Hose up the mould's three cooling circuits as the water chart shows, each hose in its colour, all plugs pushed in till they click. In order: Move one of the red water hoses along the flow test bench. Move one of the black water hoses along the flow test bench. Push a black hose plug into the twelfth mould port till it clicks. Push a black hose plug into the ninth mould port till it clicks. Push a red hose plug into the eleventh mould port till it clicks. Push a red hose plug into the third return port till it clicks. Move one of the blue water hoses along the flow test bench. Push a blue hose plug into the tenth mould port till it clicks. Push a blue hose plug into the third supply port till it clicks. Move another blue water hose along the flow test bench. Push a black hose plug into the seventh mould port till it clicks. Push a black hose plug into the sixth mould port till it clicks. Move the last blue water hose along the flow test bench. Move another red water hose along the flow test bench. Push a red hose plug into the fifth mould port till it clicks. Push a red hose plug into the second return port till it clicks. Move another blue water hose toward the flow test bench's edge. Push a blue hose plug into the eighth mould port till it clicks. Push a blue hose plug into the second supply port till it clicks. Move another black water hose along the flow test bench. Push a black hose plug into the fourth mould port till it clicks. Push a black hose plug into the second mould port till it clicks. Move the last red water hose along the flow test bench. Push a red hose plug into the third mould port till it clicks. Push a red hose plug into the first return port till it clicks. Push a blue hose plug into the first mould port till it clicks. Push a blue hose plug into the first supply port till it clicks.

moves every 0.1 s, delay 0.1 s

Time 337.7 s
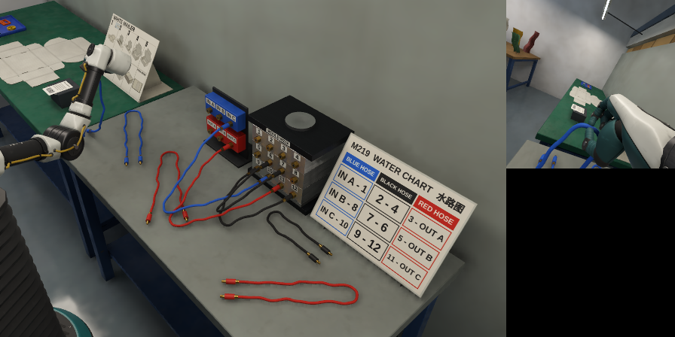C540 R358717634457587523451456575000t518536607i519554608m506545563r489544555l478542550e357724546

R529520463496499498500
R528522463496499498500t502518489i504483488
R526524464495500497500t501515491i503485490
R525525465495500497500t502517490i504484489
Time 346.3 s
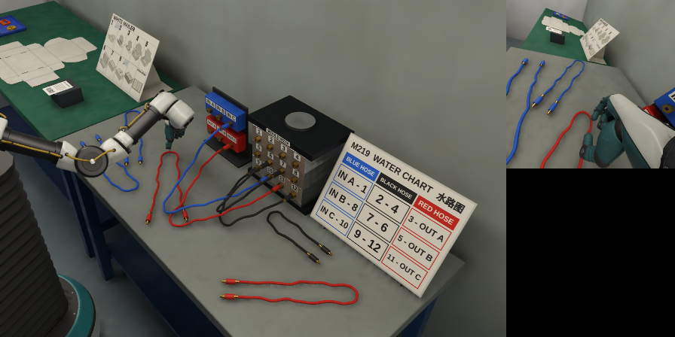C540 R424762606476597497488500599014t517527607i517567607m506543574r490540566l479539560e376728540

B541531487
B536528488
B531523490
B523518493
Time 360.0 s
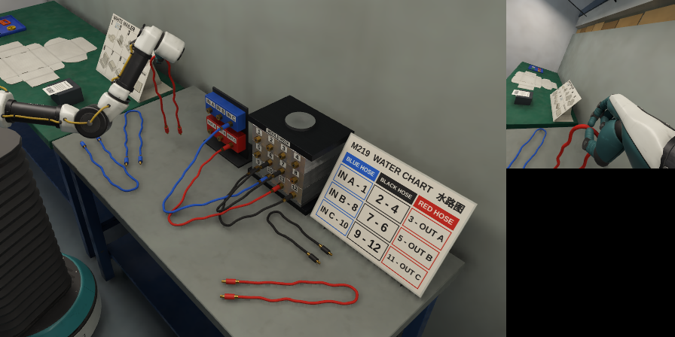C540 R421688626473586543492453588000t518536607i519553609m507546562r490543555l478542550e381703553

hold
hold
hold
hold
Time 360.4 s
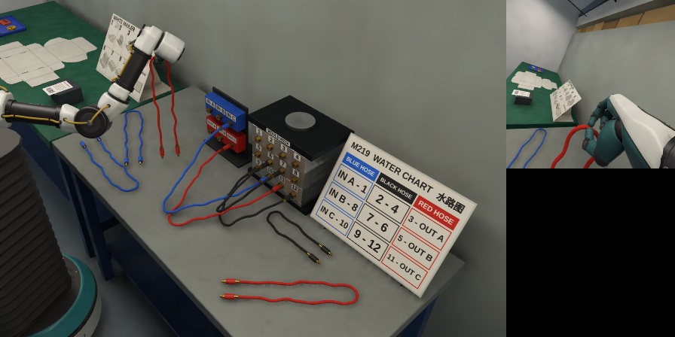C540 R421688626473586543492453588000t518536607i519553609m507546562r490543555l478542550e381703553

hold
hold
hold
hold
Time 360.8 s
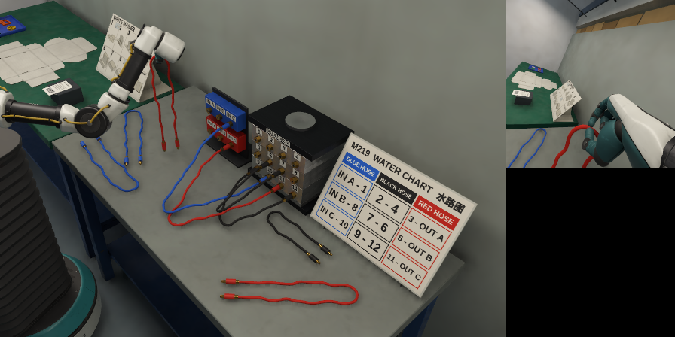C540 R421688626473586543492453588000t518536607i519553609m507546562r490543555l478542550e381703553

hold
hold
hold
hold
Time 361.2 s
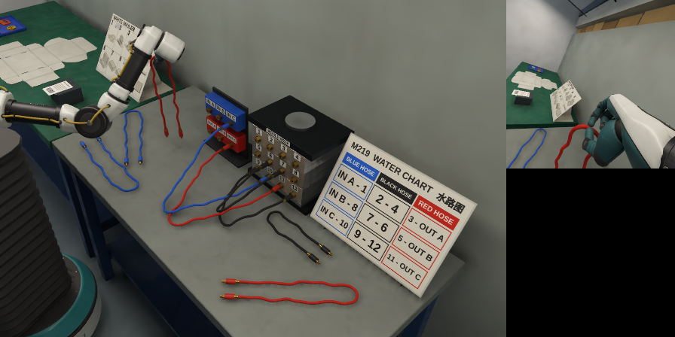C540 R421688626473586543492453588000t518536607i519553609m507546562r490543555l478542550e381703553

hold
hold
hold
hold
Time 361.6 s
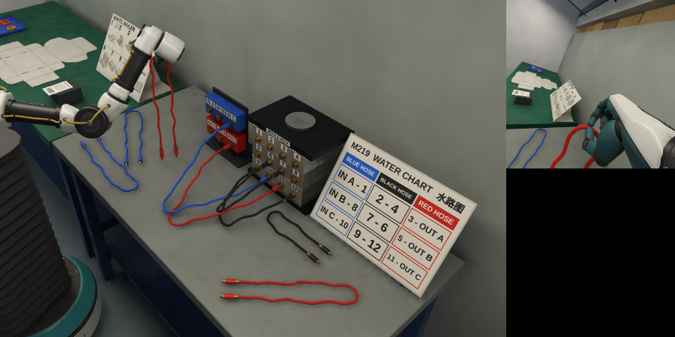C540 R421688626473586543492453588000t518536607i519553609m507546562r490543555l478542550e381703553

B500506500
B499518500
R495497501500500500500 B497533500
B496546500
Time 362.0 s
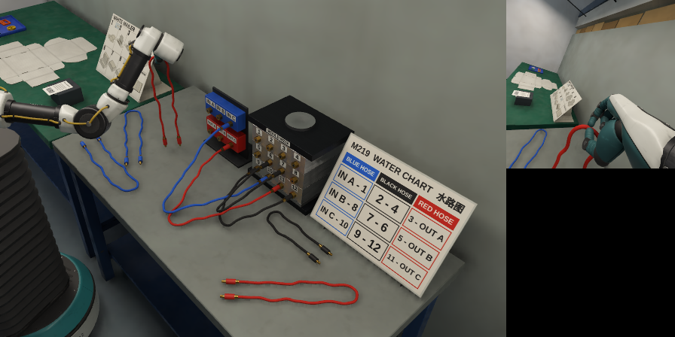C540 R416689629472586543493453588000t518536607i519553609m507546562r490543555l478542550e374704556

B496554500
B496560500
B495563501
B495561501
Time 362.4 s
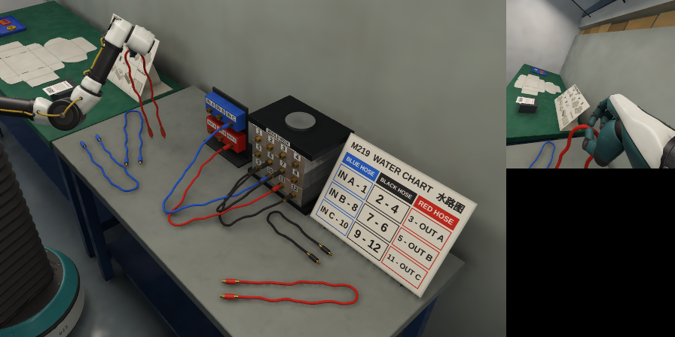C540 R391688640472586543492453588000t518536607i519553609m507546562r490543555l478542550e352703566

B496556500
B496548500
B497536500
B498522500
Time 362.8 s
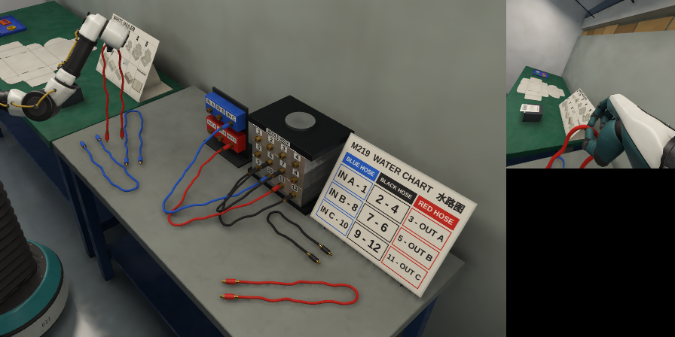C540 R372688649472586543492453588000t518536607i519553609m507546562r490543555l478542550e333703575

B499510500
hold
hold
hold
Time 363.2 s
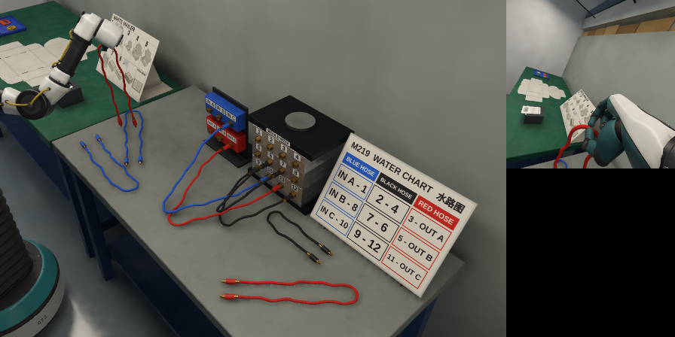C540 R372689649472586543493453588000t518536607i519553609m507546562r490543555l478542550e331703576

hold
hold
hold
hold
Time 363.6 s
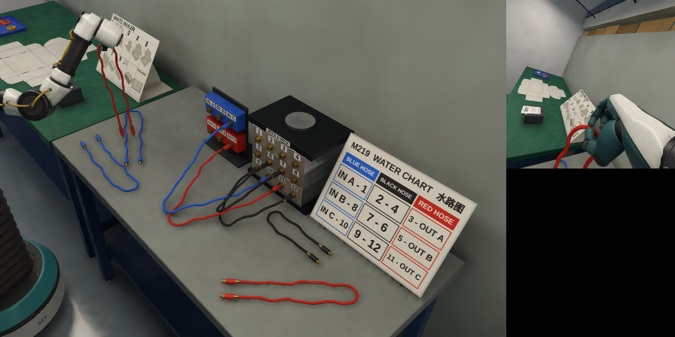C540 R370688650472586543492453588000t518536607i519553609m507546562r490543555l478542550e331703576

hold
hold
hold
hold
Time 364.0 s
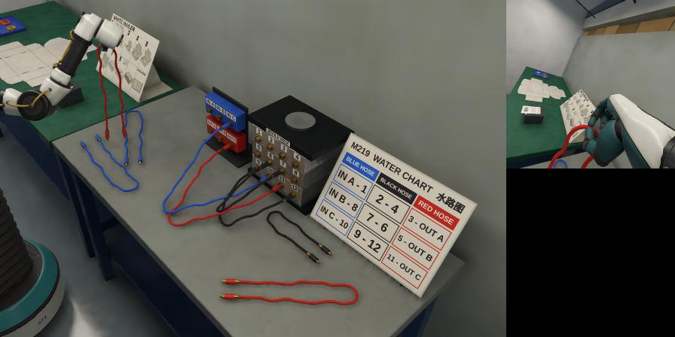C540 R371688649472586543493453588000t518536607i519553609m507546562r490543555l478542550e331703576

R499498502499505500500
R502498503498510501500
R504498504498515502500
R505498505498518503500
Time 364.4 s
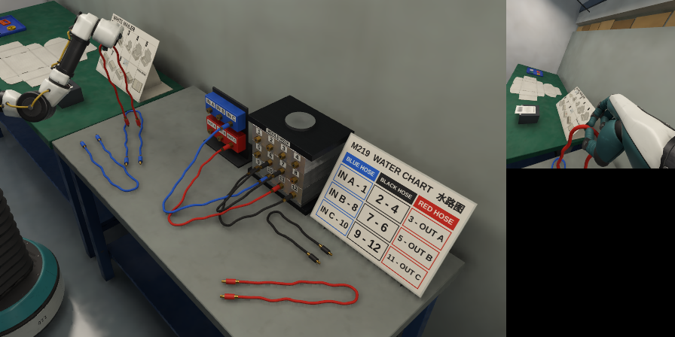C540 R373688651476586545505455589000t518536607i519553609m507546562r490543555l478542550e330705573

R504498505497520503500
R504497505497521503500
R503498505498521504500
R502498505498521504500
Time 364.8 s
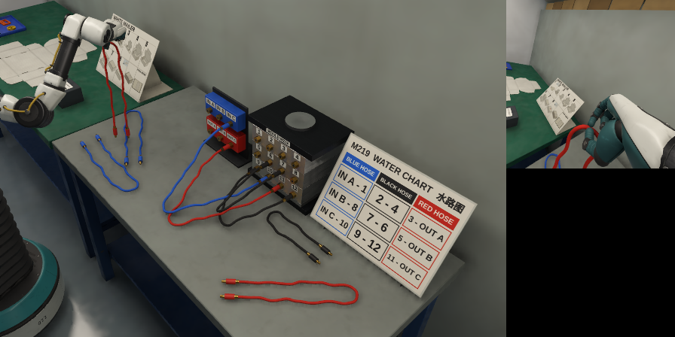C540 R375689653485587547533460585000t518536607i519553609m507546562r490543555l478542550e330707568

R502498504498521504500
R502498505499521504500
R503498505499521504500
R502498504499521505500
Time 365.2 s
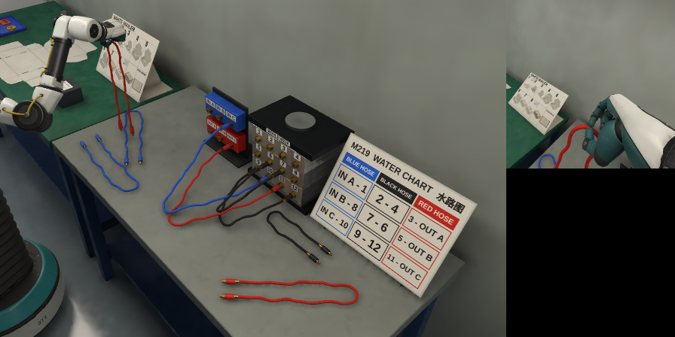C540 R378689655494587548560464572000t518536607i519553609m507546562r490543555l478542550e329711569

R502498504500521505500
R501498504500521504500
R501498504500521504500
R501498504501521504500
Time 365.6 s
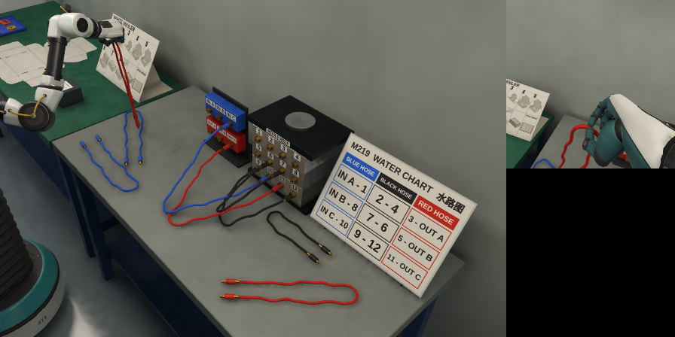C540 R379689657503587549581469550000t518536607i519553609m507546562r490543555l478542550e327717579

R502499504501521505500
R501499503501521505500
R501498503501521504500
R501499503502521503500
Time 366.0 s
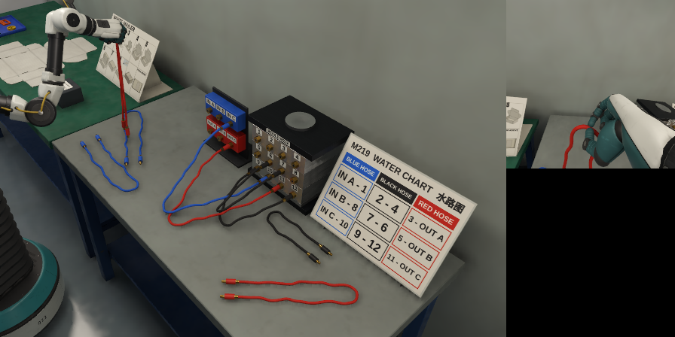C540 R381689658513586549594474522000t518536607i519553609m507546562r490543555l478542550e323721596

R501499504502521504500
R501499504502521504500
R500499503502521503500
R500499503503521503500
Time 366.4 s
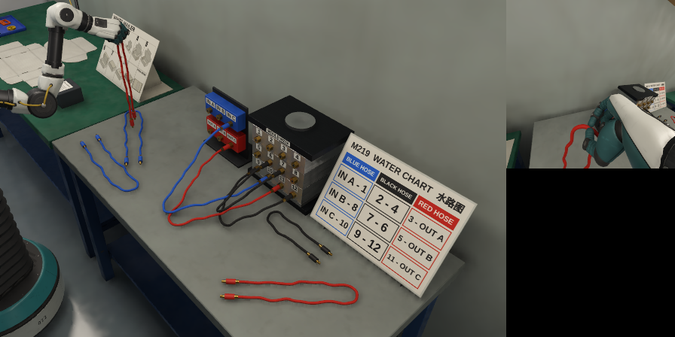C540 R383689660523585547597479491000t517536607i519553609m507546562r490543555l478542550e317722611

R501498503503521503500
R501499503503521502500
R500499504504522502500
R500498504504522502500
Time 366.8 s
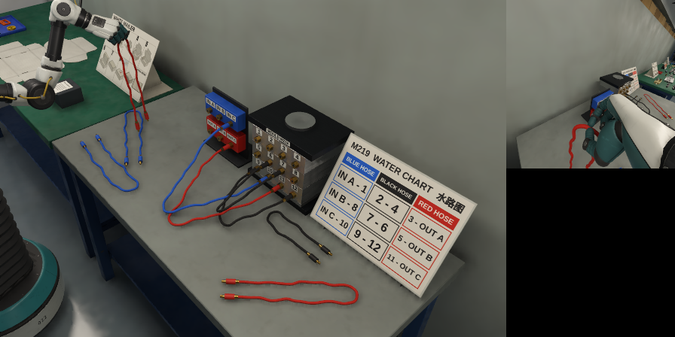C540 R384689661534584543590484460000t517536607i519553609m507546562r490543555l478542550e311720622

R501498503504521501500
R501499503504521500500
R500499503504521500500
R500498503505521500500
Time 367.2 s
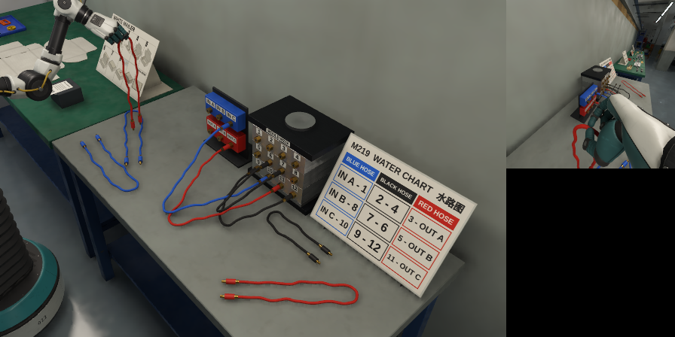C540 R385689662545582536574488434000t517536607i519553609m507546562r490543555l478542550e306716630

R501498503505521500500
R501498504505521500500
R500498503504521499500
R500498503504521498500
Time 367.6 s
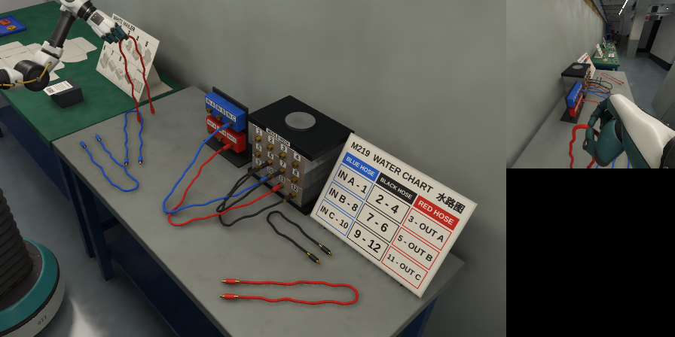C540 R387689663555579526550494414000t517536607i519553609m507546562r490543555l478542550e303709636

R500499503504520498500
R500499503504519498500
R500498502504517498500
R499498501503514499500
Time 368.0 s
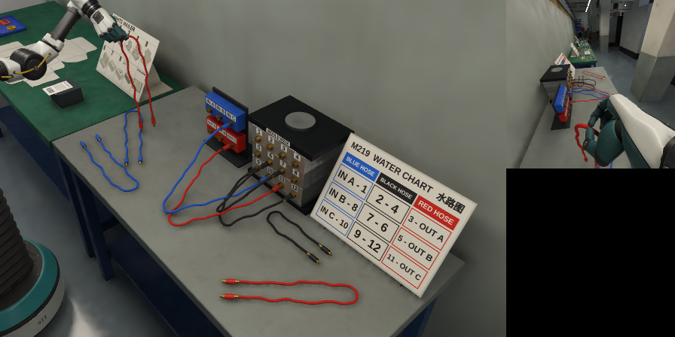C540 R388689664563577514525497403000t517536607i519553609m507546562r490543555l478542550e302699639

R499498501502510499500
R498498500502507499500
R498498500
R498498500501502500500
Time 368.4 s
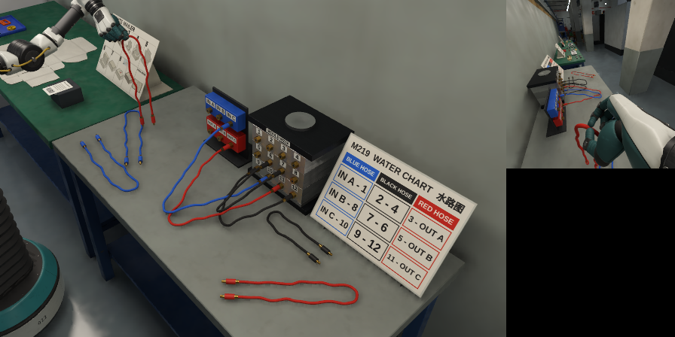C540 R388690665565576509514500401000t517536607i519553609m507546562r490543555l478542550e302693640

hold
hold
R498498499
hold
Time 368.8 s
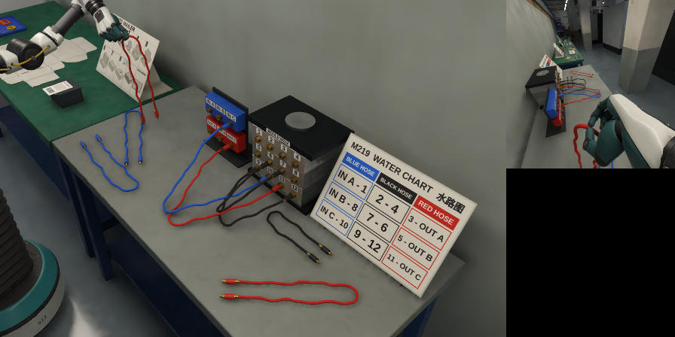C540 R388690665565576508513500401000t517536607i519553609m507546562r490543555l478542550e302693640

hold
hold
R505511490
R512525481
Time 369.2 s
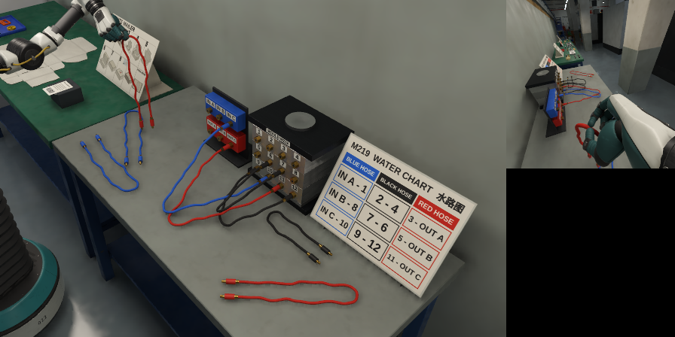C540 R389691664565576509513500401000t517536607i519553609m507546562r490543555l478542550e302694639

R517534472499500501500
R518534467
R517533461500500502500
R516530458500500502500
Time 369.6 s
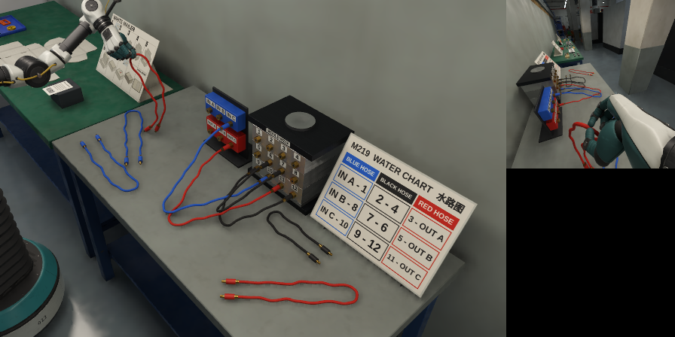C540 R397706650563577508513500401000t517536607i519553609m507546562r490543555l478542550e308710630

R515526455t503519488i504483487
R514522453499500502500t502514492i503487491
R513519451t502511494i502490493
R512518450500501502500
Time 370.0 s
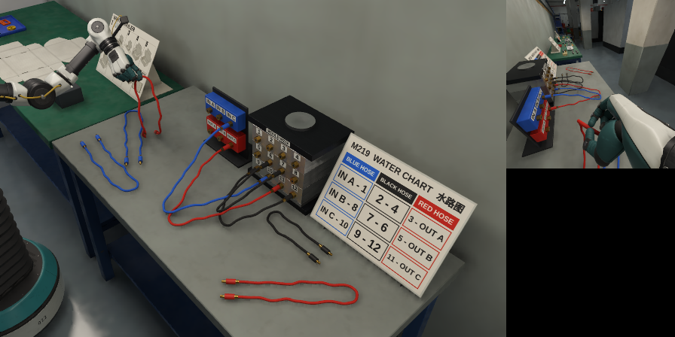C540 R404717631561578508513500401000t517536607i519553609m507546562r490543555l478542550e314722615

R512520451500501502500
R512521451500500502500
R512522452499500503500
R511522453499500503500t502513493i502488492
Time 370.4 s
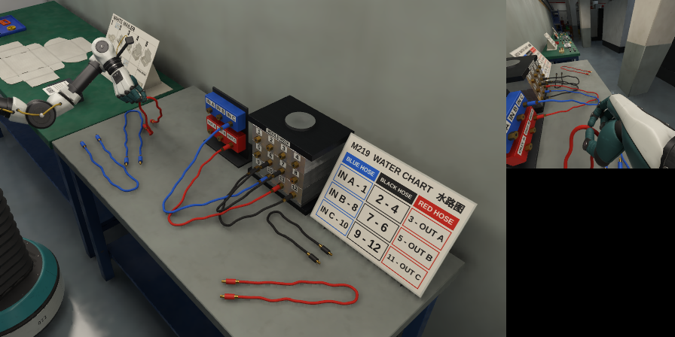C540 R409727610559581508513500401000t517536607i519553609m507546562r490543555l478542550e319729595

R511525454500500503500t502512494i502489493
R511526455500500502500t502511494i502490493
R511528455499500503500t502513493i503488492
R511529456499500503500t502515491i503486490
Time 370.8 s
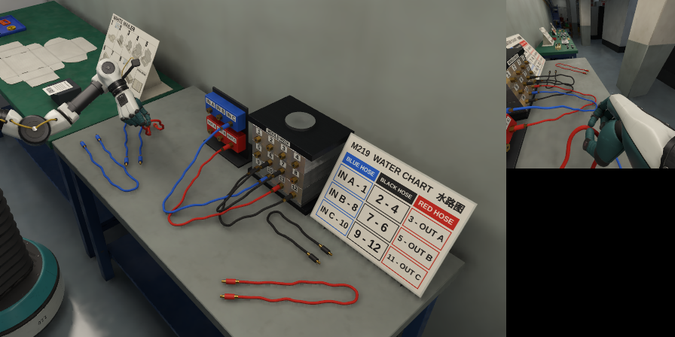C540 R414739591556583507513500401000t517536607i519553609m507546562r490543555l478542550e321730573

R510531458500500503500t503516490i504485489
R509532460500500504500t503518489i504483488
R509535462499500504500t503520487i504482486
R509538465499501504500i504481486
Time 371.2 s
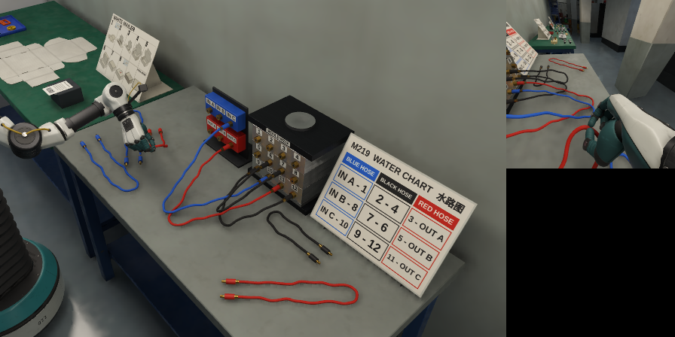C540 R419754574551586506513500401000t517536607i519553609m507546562r490543555l478542550e321727558

R507541471499501505500
R505543477499500505500t503521486
R503539484499500504500
R501534489500500503500
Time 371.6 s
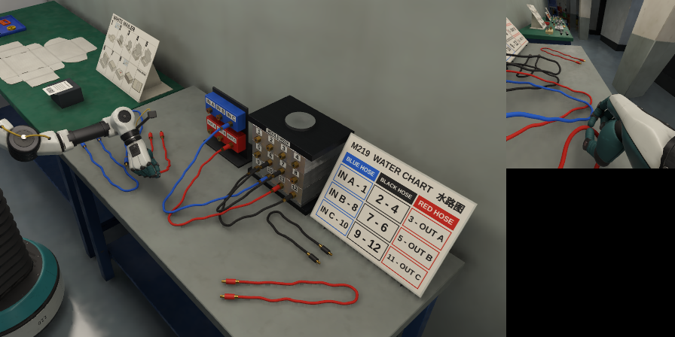C540 R422772564545589505512500401000t517536608i519553609m507546562r490543555l478542550e319730561

R499526494i504481485
R498519498
R498509500t503519488i504483487
R498502500t502515491i503486490
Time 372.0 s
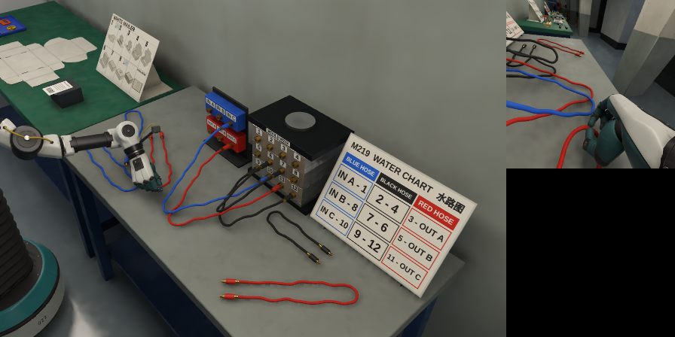C540 R422781562544590506513500401000t517536608i519553609m507546562r490543555l478542550e318733565

Rt502511494i502490493
hold
hold
Rt501509495i501492494m500499501r500500501l500500501
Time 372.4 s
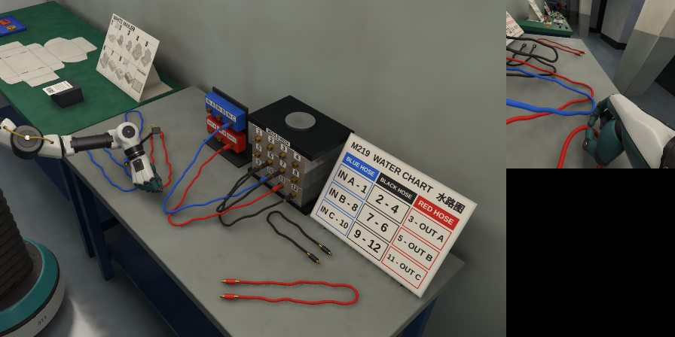C540 R422781562544590506512500401000t517536608i520553609m507546562r490543555l478542550e318733566

Rt500500498i499502497m500499505l501499503
R498498500t500489500i498516499m500498510r500499505l501498507
Rt500485500i498519499m500499506r500498505l501498505
Rt499486501i498517500r500499504
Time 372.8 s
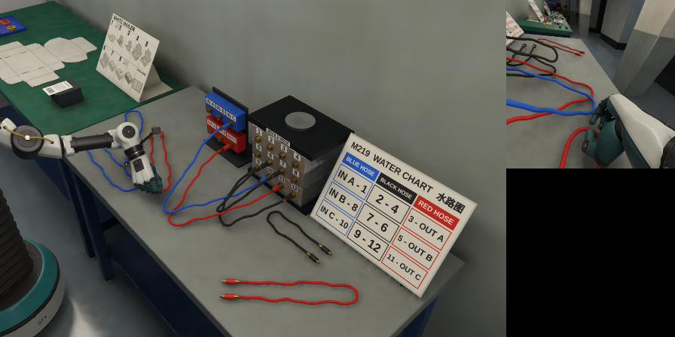C540 R423781562544590505512500401013t517527607i517567608m507543570r490542560l478540556e318733566

Rt499492501m499500504r500500502l500500502
Rt500497499r500500502
Rt500499499m500500503r500500502l500500502
Rr500500502
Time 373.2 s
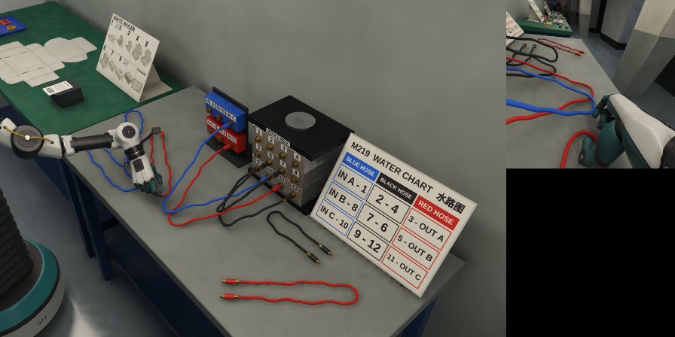C540 R423781562544590506512500401025t516520607i516575608m506543574r490542564l478539559e318733566

Rr500500502l501500501
R497498500i500499500
R497499500r500499501
hold
Rr500499501
R498497500
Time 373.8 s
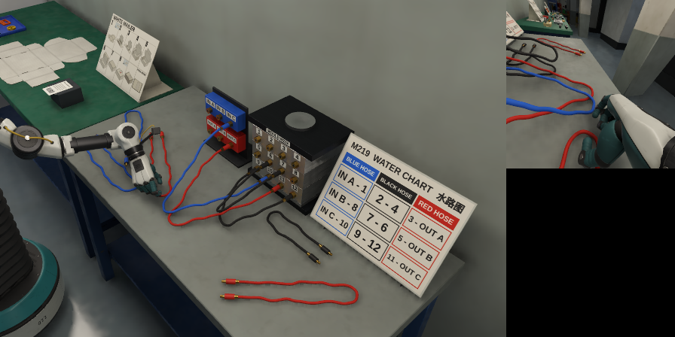C540 R422782562544590506512500401024t516520607i516574608m506543574r490541566l479539559e318733566

R498495500
R498492499
R498488499
R498484499
R498478500
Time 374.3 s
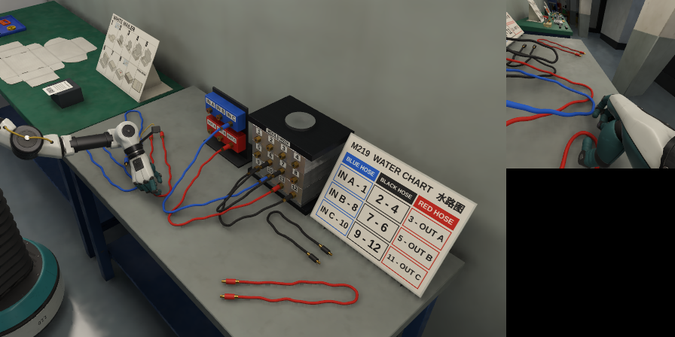C540 R422779562544590505512500401024t516520607i516574608m506543574r490540566l479539559e319732564

R497475500
R498472500
R498476500
R498486500
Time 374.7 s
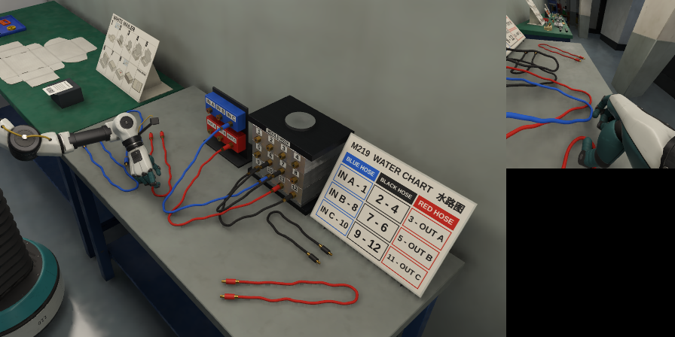C540 R422769562544590506512500401024t516520607i516574608m506543574r490540566l479539559e320728559

hold
hold
hold
R499495512500499500500t501510500i500495500
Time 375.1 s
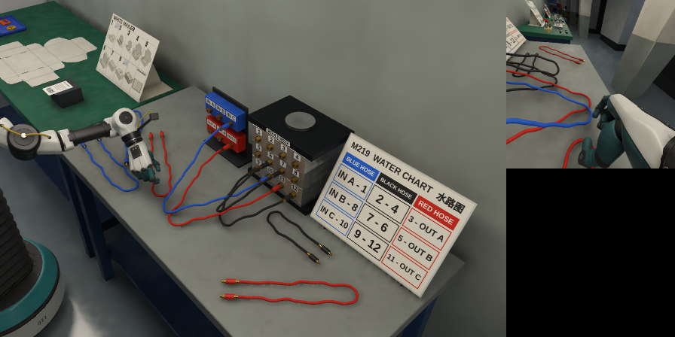C540 R422767562544590505512500401024t516520607i516574608m506543574r490540566l479539559e320728559

R500492525500498500500
R501493536500493500500i501495500
R501496539499487501500t500499499i501495500
R501498536499483501500t500498500i501495500
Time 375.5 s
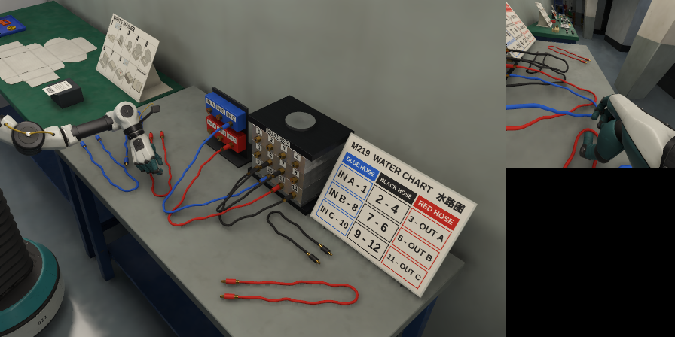C540 R423766575542590509522500403012t517529606i517568608m506543574r490540566l479539559e320730568

R501499532500482500500t500499500i500497500
R501500528500482500500i500499500
R501500529500482500500t500502499i500497499m500500499r500500499
R500499528500482500500t500501500i499500500m500500501r500500501
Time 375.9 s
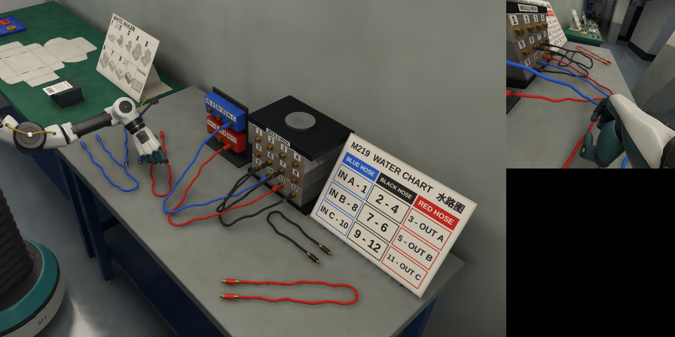C540 R425766589538591519547499412011t517528606i518564607m506543574r490540566l479539559e319732570

R500498526500482500500t500503499i500498499m499500500r500500499
R499499524500482501500t500501500i500501500m500500501r500500501
R499499523500482501500
R498499522500482500500i500501501
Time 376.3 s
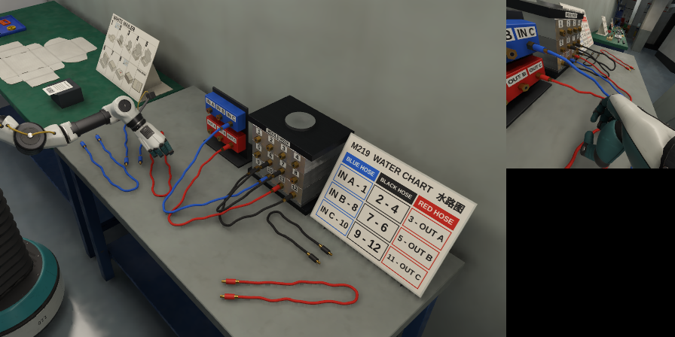C540 R425767600530591528568500427009t517530606i518564607m506543574r490540566l479539559e319733570

R497499522500482500500
R497499522500482500500
R496499523500482500500
R495499522499483500500
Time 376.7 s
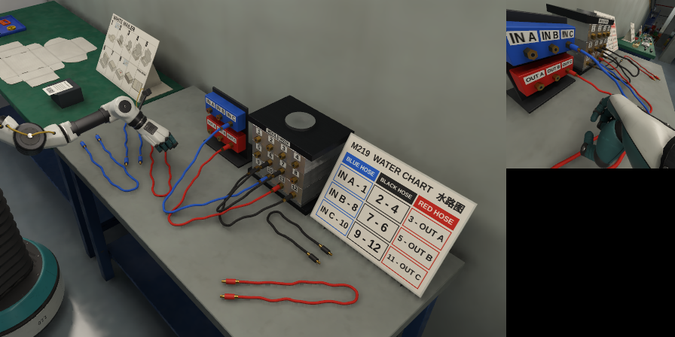C540 R424767610522591534585500447009t517530606i518565608m506543574r490540566l479539559e319733570

R495499521499482500500
R494499522500482500500
R493499522500482500500
R492499523500482500500
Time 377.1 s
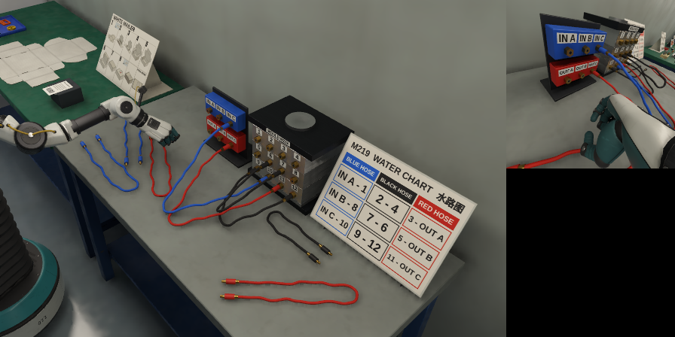C540 R422768619512592538596500471009t517530606i518565608m506543574r490540566l479539559e319733572

R491499522499482500500
R489500523499482500500
R488500525499483500500
R487501526500483500500
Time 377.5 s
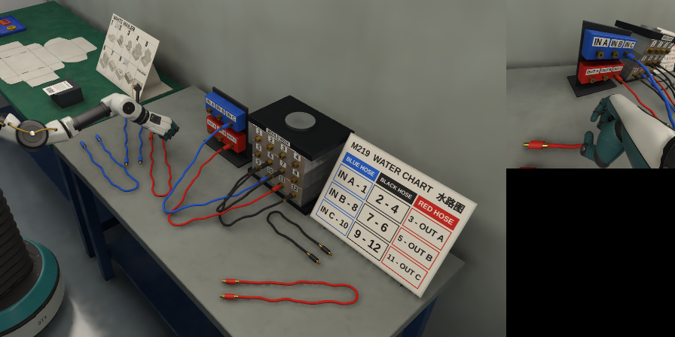C540 R418769630502592538600499497009t517530606i518565608m506543574r490540566l479539559e319733576

R487503525500483500500
R489505522500485500500
R490507520499487500500
R492509514499491500500
